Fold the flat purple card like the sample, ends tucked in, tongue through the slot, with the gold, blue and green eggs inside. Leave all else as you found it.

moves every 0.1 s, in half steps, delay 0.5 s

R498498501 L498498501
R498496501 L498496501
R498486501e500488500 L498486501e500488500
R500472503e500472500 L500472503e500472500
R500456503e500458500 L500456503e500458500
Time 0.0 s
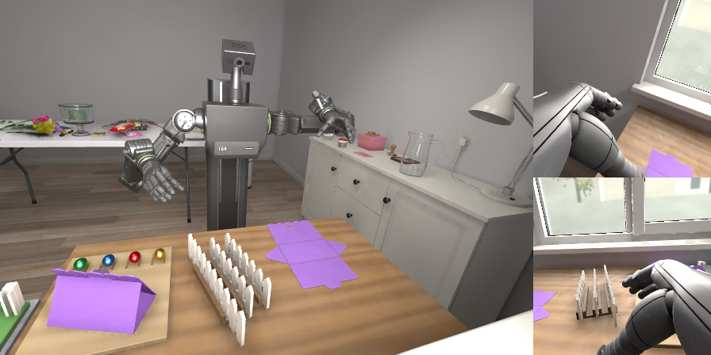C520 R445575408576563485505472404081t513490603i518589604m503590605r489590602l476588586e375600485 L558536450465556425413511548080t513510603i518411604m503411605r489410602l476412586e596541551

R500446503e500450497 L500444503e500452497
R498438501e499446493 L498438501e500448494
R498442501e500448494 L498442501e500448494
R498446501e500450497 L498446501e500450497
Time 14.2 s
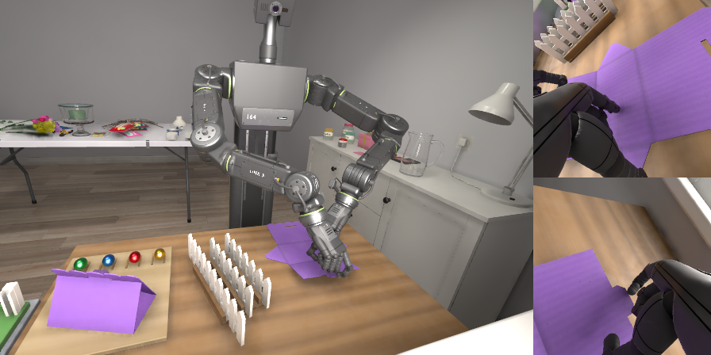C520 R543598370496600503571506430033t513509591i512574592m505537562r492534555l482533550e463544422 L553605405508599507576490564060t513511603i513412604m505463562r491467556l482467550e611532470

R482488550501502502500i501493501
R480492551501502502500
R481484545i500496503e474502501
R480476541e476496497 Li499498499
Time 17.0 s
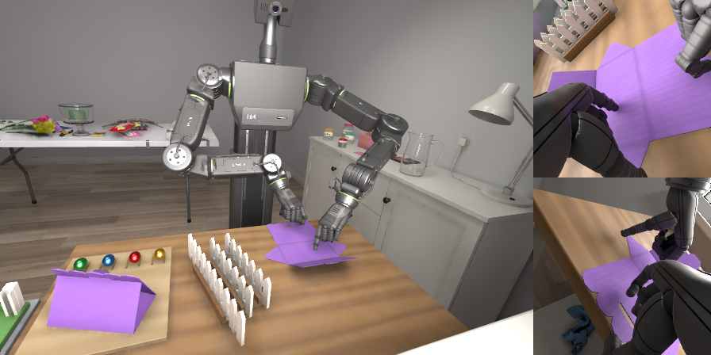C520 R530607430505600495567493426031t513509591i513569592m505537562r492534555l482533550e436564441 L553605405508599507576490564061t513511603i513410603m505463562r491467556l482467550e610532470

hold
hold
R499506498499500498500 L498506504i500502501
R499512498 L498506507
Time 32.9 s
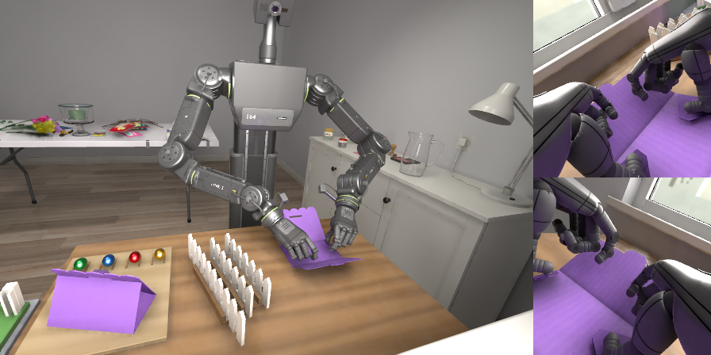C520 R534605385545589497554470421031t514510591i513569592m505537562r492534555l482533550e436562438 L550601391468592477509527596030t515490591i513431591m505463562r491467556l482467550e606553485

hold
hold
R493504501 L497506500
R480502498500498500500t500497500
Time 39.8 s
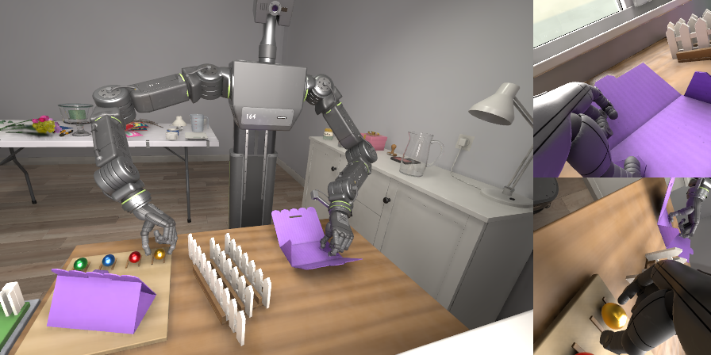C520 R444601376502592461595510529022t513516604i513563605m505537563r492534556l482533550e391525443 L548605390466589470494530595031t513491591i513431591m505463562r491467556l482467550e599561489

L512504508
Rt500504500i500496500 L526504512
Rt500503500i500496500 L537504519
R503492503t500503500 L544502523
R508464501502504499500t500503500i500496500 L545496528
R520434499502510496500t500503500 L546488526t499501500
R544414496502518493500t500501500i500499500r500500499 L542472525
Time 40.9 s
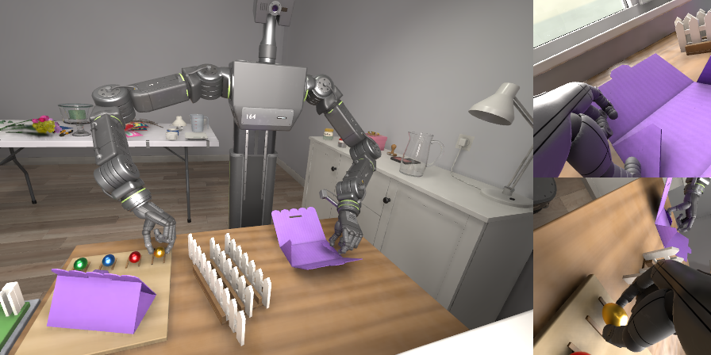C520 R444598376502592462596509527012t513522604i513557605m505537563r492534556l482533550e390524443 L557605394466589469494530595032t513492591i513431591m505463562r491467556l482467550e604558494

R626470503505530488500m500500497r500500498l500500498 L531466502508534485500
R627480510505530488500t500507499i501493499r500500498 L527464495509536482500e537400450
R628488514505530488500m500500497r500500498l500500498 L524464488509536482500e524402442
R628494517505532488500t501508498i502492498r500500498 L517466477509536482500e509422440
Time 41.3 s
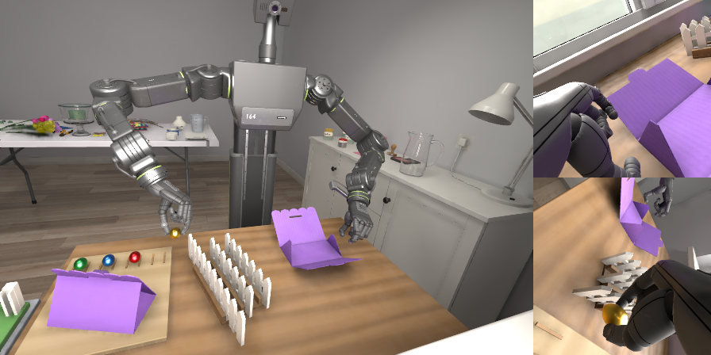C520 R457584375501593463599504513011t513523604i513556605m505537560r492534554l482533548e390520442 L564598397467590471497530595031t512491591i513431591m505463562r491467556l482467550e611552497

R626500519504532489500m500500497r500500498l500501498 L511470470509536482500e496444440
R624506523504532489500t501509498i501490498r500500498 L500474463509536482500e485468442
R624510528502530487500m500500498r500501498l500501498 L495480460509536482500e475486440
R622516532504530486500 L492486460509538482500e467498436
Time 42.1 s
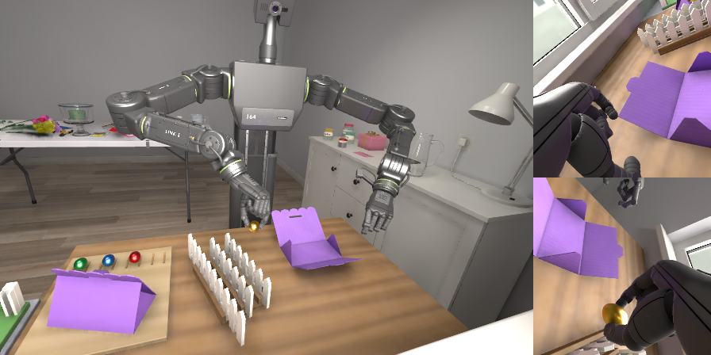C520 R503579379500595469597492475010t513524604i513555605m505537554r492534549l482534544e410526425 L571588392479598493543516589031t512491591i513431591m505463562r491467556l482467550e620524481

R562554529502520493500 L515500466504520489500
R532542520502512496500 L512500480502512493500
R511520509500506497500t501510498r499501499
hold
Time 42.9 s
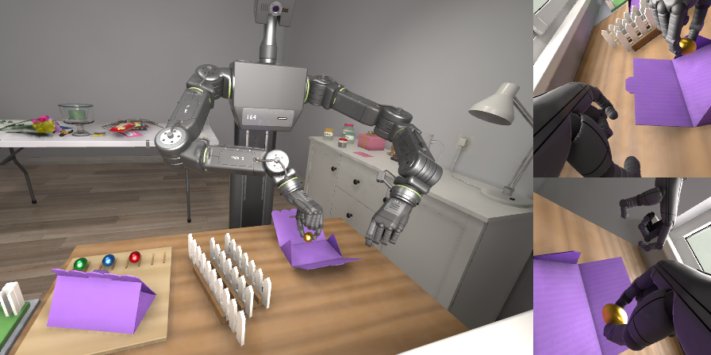C520 R536592389503596473583483447010t513523604i513555605m505538553r492535547l482535543e440548425 L573587378495600505573500569031t512491591i513431591m505463562r491467556l482467550e607525462

hold
R496500501
hold
hold
R498498501
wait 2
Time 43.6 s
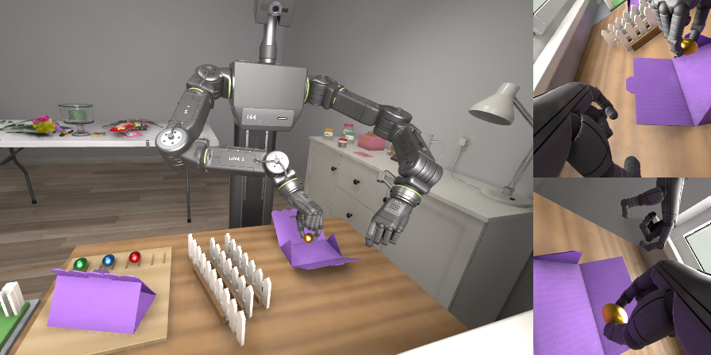C520 R536592390503596473583483447010t513524605i513555605m505538553r491536547l482535543e440549425 L573587378496600505573500569031t512491591i513431591m505463562r491467556l482467550e607525461

R498524501
R498548501
R498558501
R498548501
R497534503
R497522503
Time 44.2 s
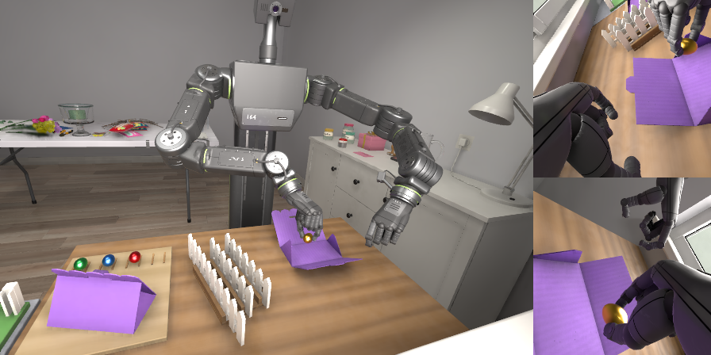C520 R535592389503596473583483447010t513524605i513555605m505538553r491536547l482535543e440550425 L573587378496600505573500569031t512491591i513431591m505463562r491467556l482467550e607525461

hold
R498504501
hold
hold
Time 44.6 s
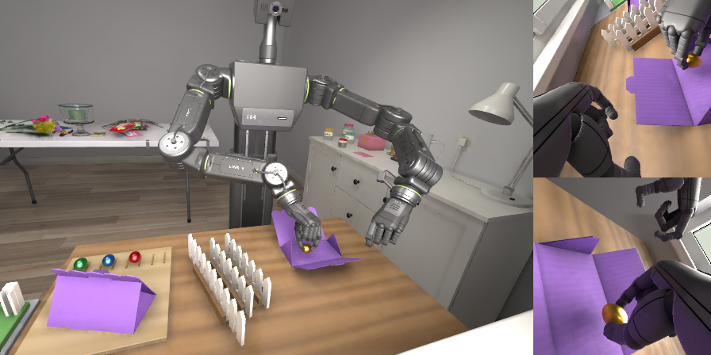C520 R535601389503596473583483447010t513524605i513555605m505538553r491536547l482535543e441553428 L573587378496600505573500569031t512491591i513431591m505463562r491467556l482467550e607525461

Rt502506498i501493498
R498504501t501502500i500498500
R498502501t500499500i500501500
R497494500t500498500i500501500
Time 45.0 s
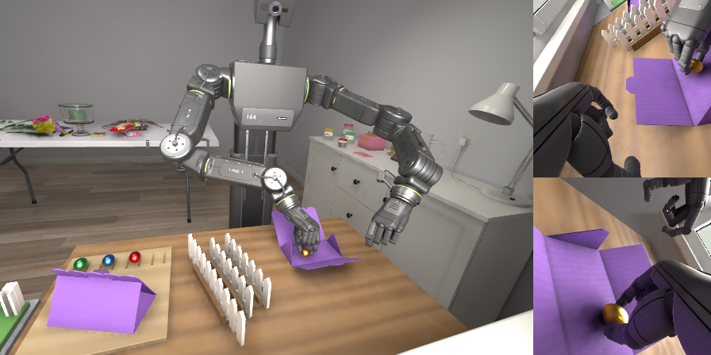C520 R535603390503596473583483447010t512524604i513556605m505538553r491536547l482535543e441554429 L573587378496600505573500569031t512491591i513431591m505463562r491467556l482467550e607525461

R492464499t499497500i500501500
R483432499498496501500i500502500
R462410496498490504500t500494500i500505500m500500501r500499501l500500501e456446470
R440406491498484507500t500494500i500505500m500499505l500499503
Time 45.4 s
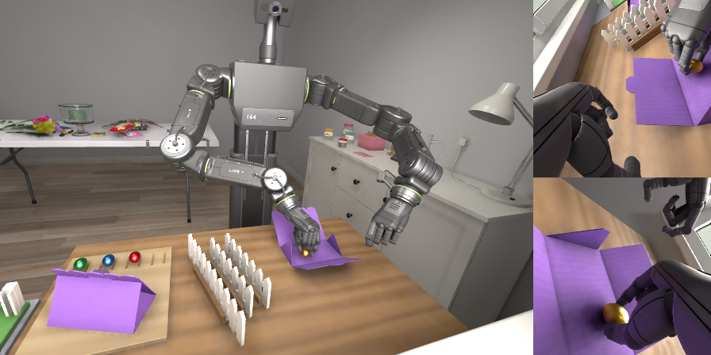C520 R535604390503596473583483447010t513524604i513556605m505538553r491536547l482535543e441554429 L573587378496600505573500569031t512491591i513431591m505463562r491467556l482467550e607525461

R417414486499480508500m500498506r500499505
R402428484499478508500m500499506r500499504l501499505
R392442481498478507500m500500505l500500503
R385454480497478508500r500498503
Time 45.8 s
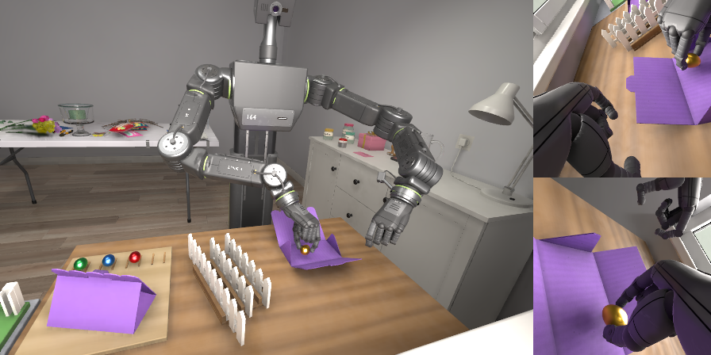C520 R534599389503596473583483447014t512522604i513558606m505538553r491536547l482535543e439552427 L573587378496600505573500569031t512491591i513431591m505463562r491467556l482467550e607525461

R380464479497478508500r500499503l500500501
R378472480498478510500m500500501
R377480479499478508500
R376484477499478508500m500500501r500501501l501500501
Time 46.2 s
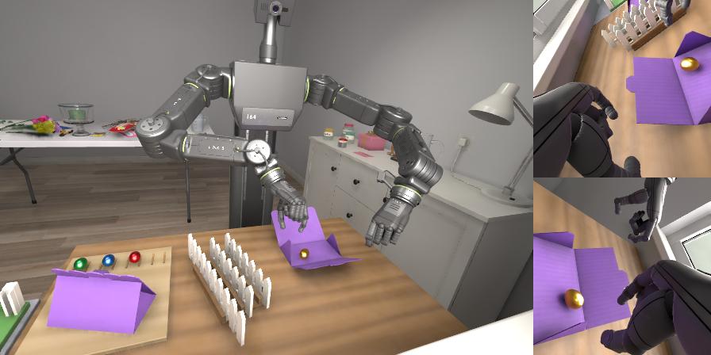C520 R521583387502596472589486457021t512516604i513563606m505536558r491534551l482534546e426540423 L573587378496600505573500569031t512491591i513431591m505463562r491467556l482467550e607525461

R376490477498478507500
R377494479497478508500
R377498479497478508500l500499501
R377502479498478510500
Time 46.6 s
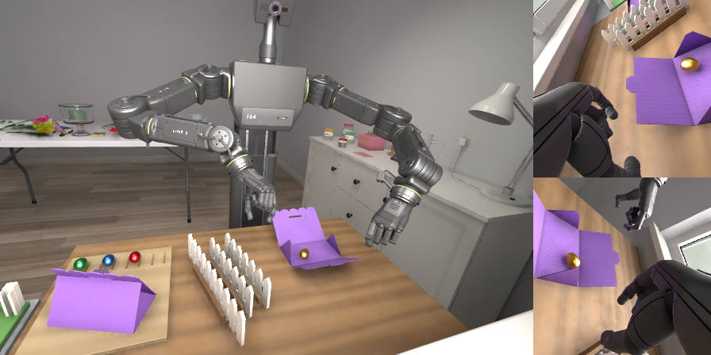C520 R500576383501595470595490470021t512516604i513563606m505536562r491533554l481533549e408528427 L573587378496600505573500569031t512491591i513431591m505463562r491467556l482467550e607525461

R378504478498478510500
R380508479497478508500
R380512479497478508500e481488524
R381516481497476508500e487492516
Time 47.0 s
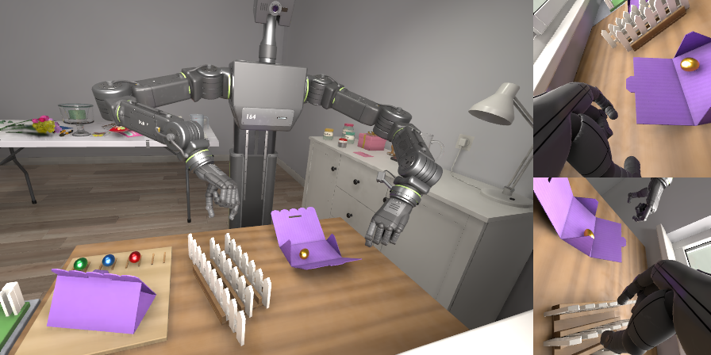C520 R475574378500595468599495486021t512516604i513563606m505536562r491534555l482534550e392518438 L573587378496600505573500569031t512491591i513431591m505463562r491467556l482467550e607525461

R381522481497476508500e494496508
R384530481498478510500
R387542481498478510500
R398552482498478510500
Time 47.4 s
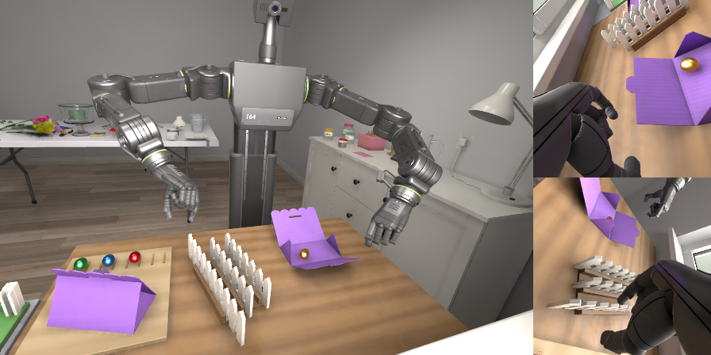C520 R456575374500594467600499498021t512516604i513563606m505536562r491534555l482533550e388516443 L573587378496600505573500569031t512491591i513431591m505463562r491467556l482467550e606525461

R422562488497482508500
R449564493498486507500
R475546498
hold
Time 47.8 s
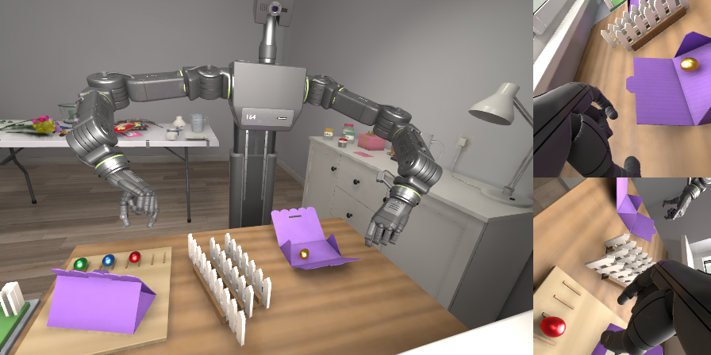C520 R434580370500594466599504512021t512516604i513563606m505536562r491534555l482533550e386515446 L573587378496600505573500569031t512491591i513431591m505463562r491467556l482467550e607525461

hold
R503498503498500501500
hold
hold
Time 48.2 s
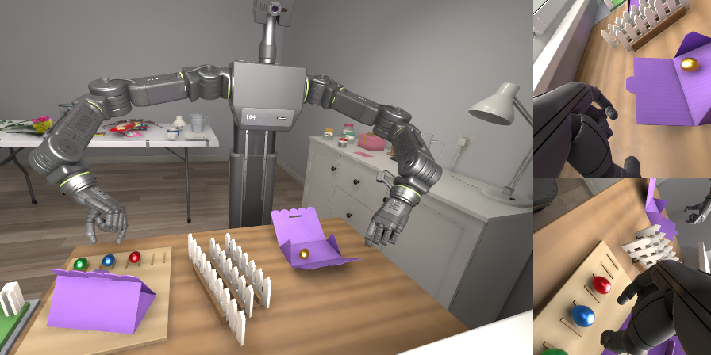C520 R418590367501593464597508523021t512516604i513563606m505536562r491534555l482533550e388520443 L573587378496600505573500569031t512491591i513431591m505463562r491467556l482467550e607525461

hold
hold
R503496503
R504496502
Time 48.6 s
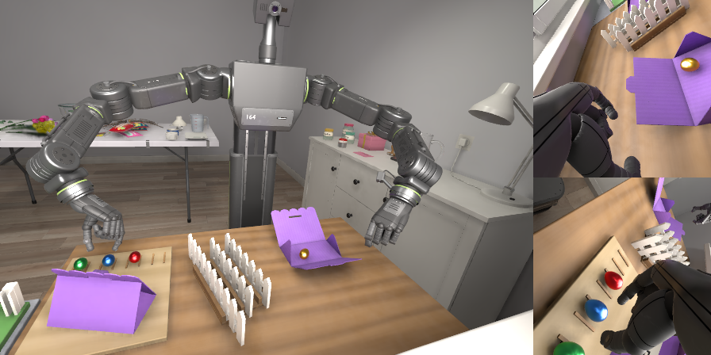C520 R417593367500593464596510525021t512516604i513563606m505536562r491534555l482533550e389521443 L573587378496600505573500569031t512491591i513431591m505463562r491467556l482467550e607525461

hold
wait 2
R504510505501492502500
R505524506503486500500
R505534506504482502500
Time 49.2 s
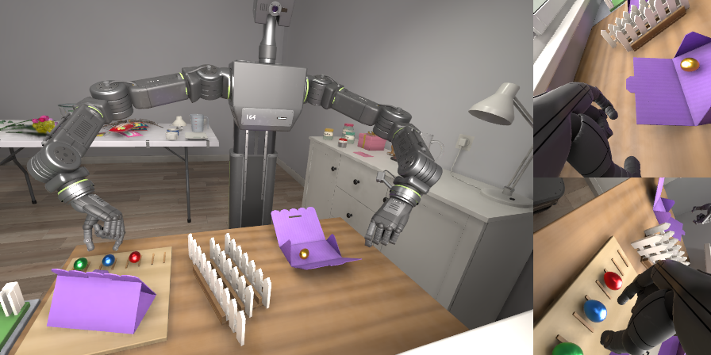C520 R417593367500593464596510525021t512516604i513563606m505536562r491534555l482533550e389521443 L573587378496600505573500569031t512491591i513431591m505463562r491467556l482467550e607525461

R503536503503484500500
R501528502501490502500
R501518502
R501510504
hold
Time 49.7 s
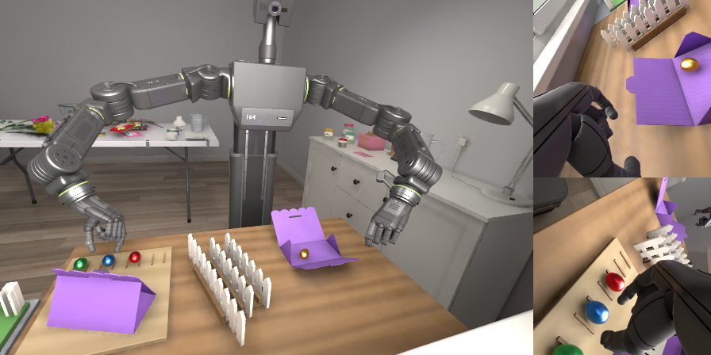C520 R418595367501594465595510529021t512516604i513563606m505536562r491534555l482533550e391522441 L573587378496600505573500569031t512491591i513431591m505463562r491467556l482467550e607525461

R500500503
hold
hold
Rt501503500i500497500
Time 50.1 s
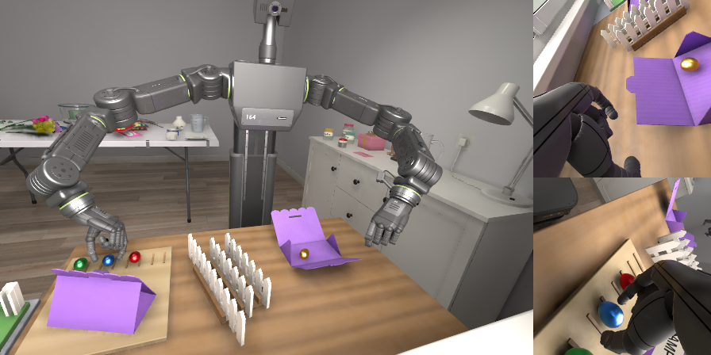C520 R418600367503594466593509536021t512516604i513563606m505536562r491534555l482533550e394526439 L573587378496600505573500569031t512491591i513431591m505463562r491467556l482467550e607525461

R501500502t501505500i500495500
Ri499495500
Rt500505500i499494500
Rt500504500i500494500
R504492505t500504500i501494500
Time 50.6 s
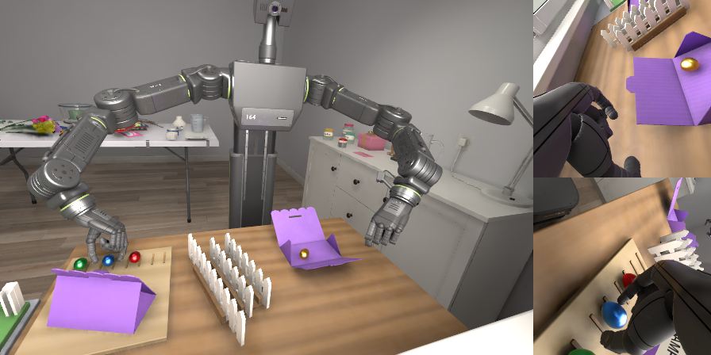C520 R418601368503594466593510536021t512516604i513563606m505536562r491534555l482533550e394526439 L573587378496600505573500569031t512491591i513431591m505463562r491467556l482467550e607525461

R519468507500504500500t500502499i501496499
R538442510500508497500t501506498i501492497m500500498r500500499l501500499
R565426515502514496500t501509498i501490497m500500497r500500497l501500498
R587422518503520492500i501492498e477462517
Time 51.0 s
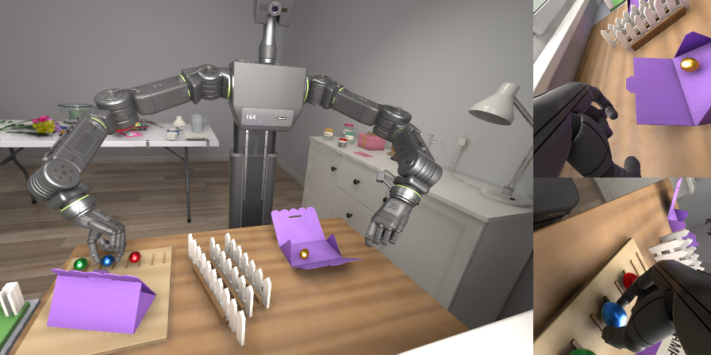C520 R418601367503594466593510535013t513521605i512557606m505536562r491534555l482533550e394526438 L573587378496600505573500569031t512491591i513431591m505463562r491467556l482467550e607525461

R603430522503524492500t501510498i501492498m500500497l501500498e483468511
R613438525505526490500m500500497r500500498l501500498e491476505
R620448527505526490500r500500498e500486494
R621452525505526490500m500500497r500500498l500500498
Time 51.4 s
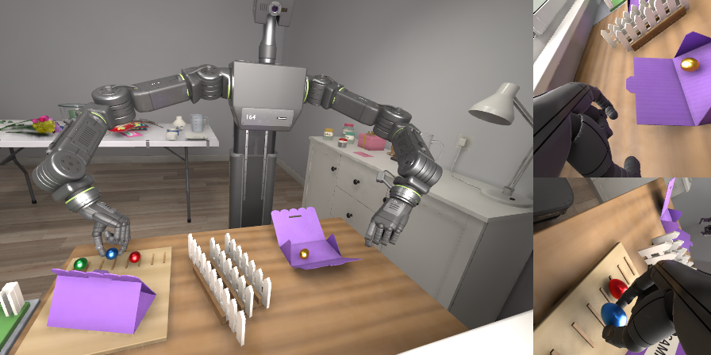C520 R422595368502594466594509532011t513521604i513554605m506536562r491534555l482533550e392524440 L573587378496600505573500569031t512491591i513431591m505463562r491467556l482467550e607525461

R623460527505526490500
R624466528504526489500t500508498m500500497r500500498l500500498
R627474529504526489500
R627478529504526489500
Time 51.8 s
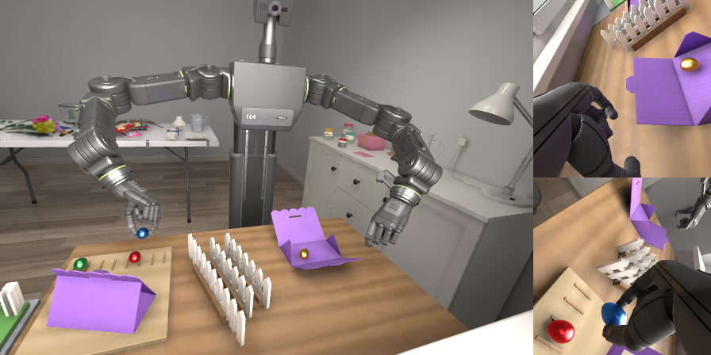C520 R443582373501595469599504516010t513522604i513555605m506537557r492534552l483533547e388517443 L573587378496600505573500569031t512491591i513431591m505463562r491467556l482467550e606525461

R627486529505526490500m500501499r500501498l500501499e544508452
R627490529505526490500
R628494527503526492500
R628500527503526492500
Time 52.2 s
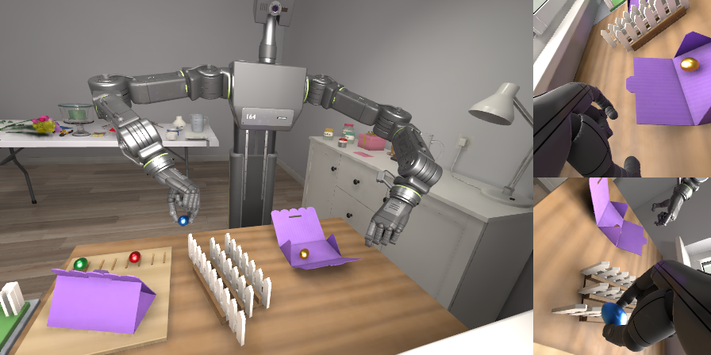C520 R466576377502596471600498500010t513522604i513555605m506537554r492533550l482533545e391517439 L573587378496600505573500569031t512491591i513431591m505463562r491467556l482467550e606525461

R626506527504528489500t501508498m500500499r500501499l500501499
R626510527504528489500
R624516528502528490500
R623522527503526492500
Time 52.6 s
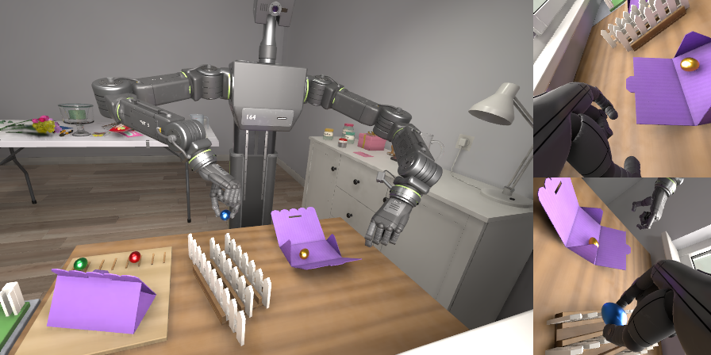C520 R486574381502596473599494486011t513522604i513555605m506537553r492534548l482534544e397518432 L573587378496600505573500569031t512491591i513431591m505463562r491467556l482467550e607525461

R623530527503526492500
R621534525503528492500
R617542526503528492500e619560501
R611548526503526492500e615556512
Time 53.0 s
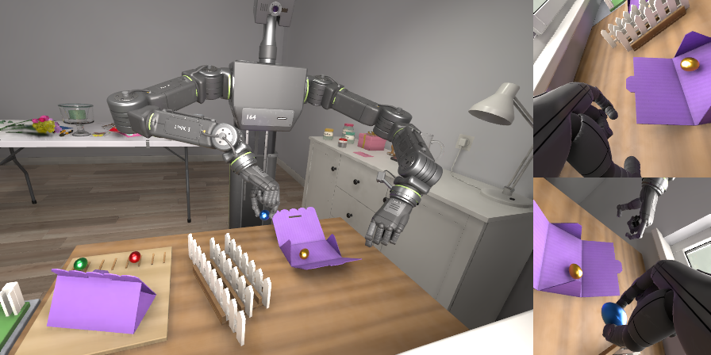C520 R509576386503597475595489469011t513522604i513555605m506537553r492535547l482535543e411526424 L573587378496600505573500569031t512491591i513431591m505463562r491467556l482467550e607525461

R595554522503522492500e601550519
R571554516502518493500e579542525
R540538510
hold
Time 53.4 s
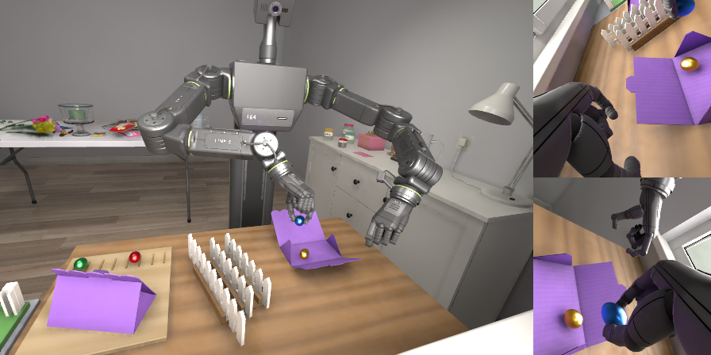C520 R531581390504597477588486454011t513522604i513555605m506537552r492535547l482535543e432537420 L573587378496600505573500569031t512491591i513431591m505463562r491467556l482467550e607525461

hold
hold
hold
hold
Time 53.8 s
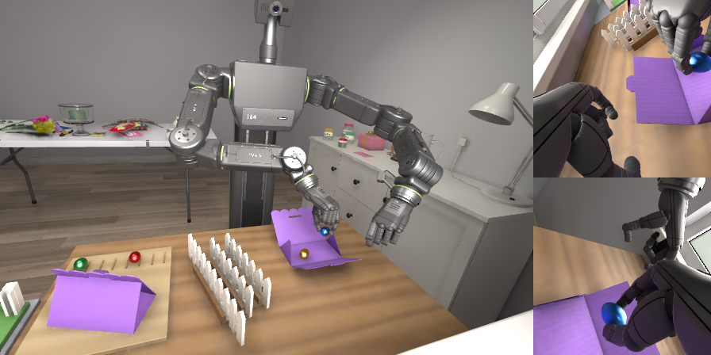C520 R548590394505598479580483443011t513522604i513555605m506537552r492535547l482535543e450546422 L573587378496600505573500569031t512491591i513431591m505463562r491467556l482467550e607525461

hold
R496500501
R494500500
hold
hold
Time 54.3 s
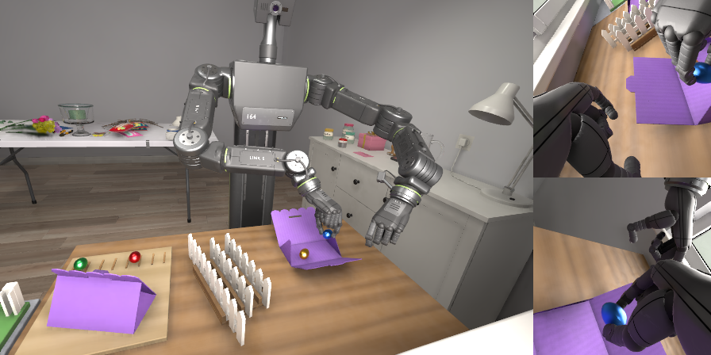C520 R549592394506598479580483442011t513522604i513555605m506537552r492535547l482535543e452548424 L573587378496600505573500569031t512491591i513431591m505463562r491467556l482467550e606525461

hold
R496524501500502500500
R496546501
R497556503
R497550503
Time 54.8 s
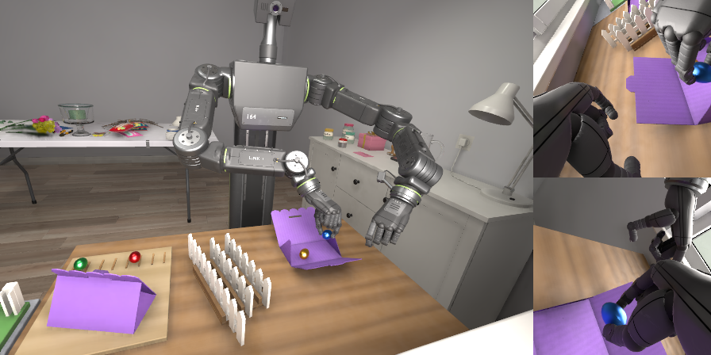C520 R549592394506598479580483442011t513522604i513555605m506537552r492535547l482535543e452548424 L573587378496600505573500569031t512491591i513431591m505463562r491467556l482467550e607525461

R497536503
R497522503
R498510501
hold
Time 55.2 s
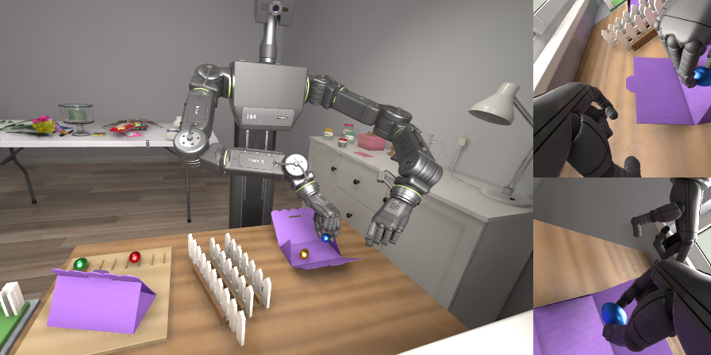C520 R548596394505598479579483441011t513522604i513555605m506537552r492535547l482535543e452550425 L573587378496600505573500569031t512491591i513431591m505463562r491467556l482467550e607525461

hold
R498502501t501506499i501493499r500501500
Rt500502500i500498500
Rt500499500i500501500r500499500
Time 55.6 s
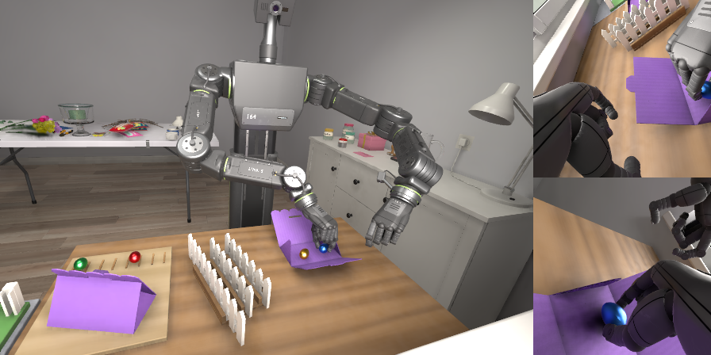C520 R548604394505598479579483441011t513523604i513555605m506537552r492535547l482535543e453553427 L573587378496600505573500569031t512491591i513431591m505463562r491467556l482467550e607525461

R493496501t500498500r500499500
R479470497500498500500t500497500i500501500
R459444493498496501500t500497500i500502500
R431430487498490504500t500495500i500506500m500500502r500500501l500500501e429454469
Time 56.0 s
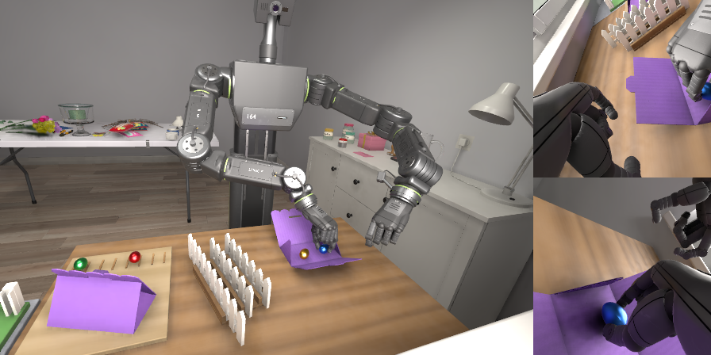C520 R548604394505598479579483442011t513523604i513555605m506537552r492535547l482535543e453553428 L573587378496600505573500569031t512491591i513431591m505463562r491467556l482467550e606525461

R406434483497484505500i500506499m500500505l501498502e406444470
R390442478498478507500r500499505l500499504
R383452476497476508500i500502500m500500505r500499504l500499503
R380460476497476508500m500500505
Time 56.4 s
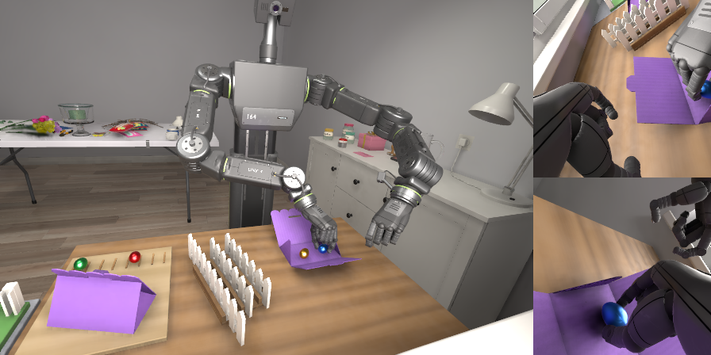C520 R547603394505598479579483442014t513521604i513556606m506537552r492535547l482535543e452552427 L573587378496600505573500569031t512491591i513431591m505463562r491467556l482467550e606525461

R377466476497478508500r499501503l500500501
R374472476498478507500m500499503l500500501
R374474476497476508500r500500503
R373478474497476508500l501500501e413426527
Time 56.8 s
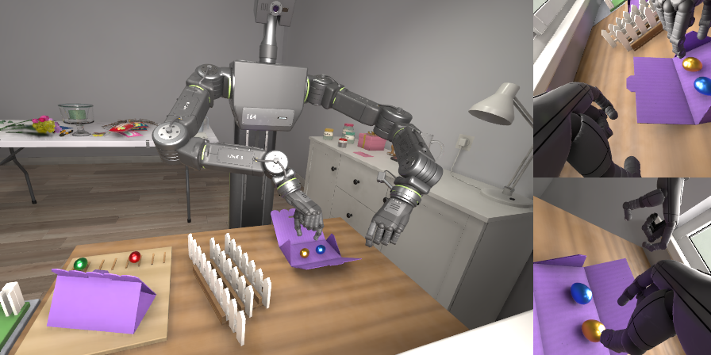C520 R533591391504597477585484449021t513516604i513562605m506537556r492534549l482533545e436544422 L573587378496600505573500569031t512491591i513431591m505463562r491467556l482467550e607525461

R374482473497476508500l501500501
R374486473498478507500r500500501l500500501
R373488474498478507500l500500501
R373490474497478508500l500500501
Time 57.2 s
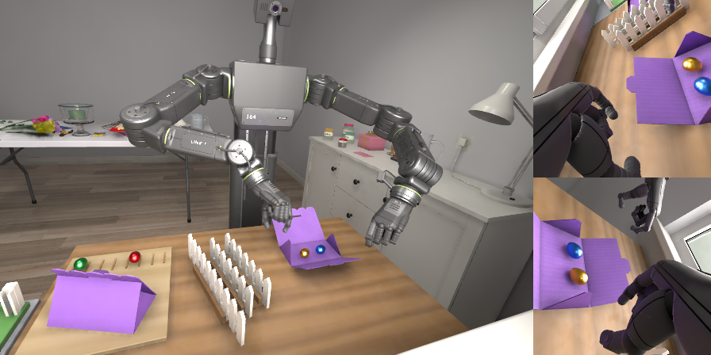C520 R511585386503597475592487462022t513516604i513563606m506537561r491534553l482533547e416533424 L573587378496600505573500569031t512491591i513431591m505463562r491467556l482467550e607525461

R374494476497478508500
R376498474497478508500l500500501
R376500474497476508500
R376502474497476508500
